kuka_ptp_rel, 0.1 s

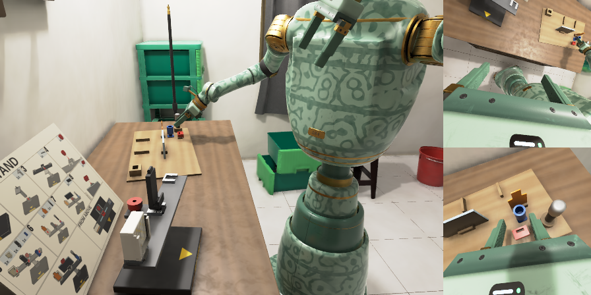R joints -48 40 37 107 30 -39 -124, 263 -648 861, 58 -48 -66, -63 -78 2, 50. L joints 107 42 -63 131 -107 106 29, 336 84 1230, 21 -38 -90, -55 -81 21, 110. Torso joints 367. Base. Camera 935 511 1302, -57 -72 -39, -78 63 0

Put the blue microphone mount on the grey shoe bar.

R: PTP_REL {A1 0.04, A2 0.05, A3 -0.07, A4 -0.22, A5 -0.04, A6 0.21, A7 -0.07}
